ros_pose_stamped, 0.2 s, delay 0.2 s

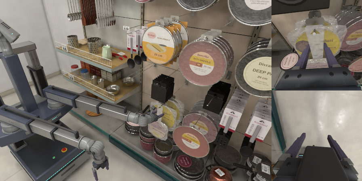R 755 23 495, 0 0 -100, 0 -100 0, 80. L 824 580 651, 0 94 -34, 100 0 0, 45. Camera 1313 -342 1517, -52 66 -54, 79 62 0
right_pose: {position: {x: 0.7553, y: 0.0227, z: 0.4948}, orientation: {x: 1.000, y: 0.000, z: 0.000, w: 0.000}}
right_gripper: {position: 0.0800}
left_pose: {position: {x: 0.8240, y: 0.5802, z: 0.6511}, orientation: {x: -0.580, y: -0.579, z: -0.404, w: 0.407}}
left_gripper: {position: 0.0448}

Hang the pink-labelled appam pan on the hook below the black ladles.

right_pose: {position: {x: 0.7553, y: 0.0226, z: 0.4949}, orientation: {x: 1.000, y: 0.000, z: 0.000, w: 0.000}}
left_pose: {position: {x: 0.8233, y: 0.5759, z: 0.6541}, orientation: {x: -0.577, y: -0.576, z: -0.408, w: 0.410}}
left_gripper: {position: 0.0349}
